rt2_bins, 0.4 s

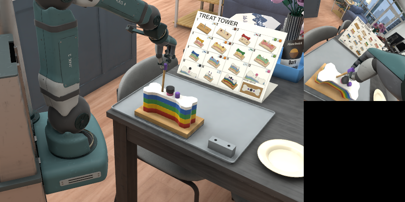R 434 223 233, 0 0 -100, 88 48 0, 4, tips 15 33 124, 16 60 126, 7 44 63. Base. Camera -29 -864 834, 30 79 -54, 94 -35 2

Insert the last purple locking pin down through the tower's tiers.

0 126 130 108 128 128 128 255 128 128 128 128 128 128 128 128 128 128 128 128
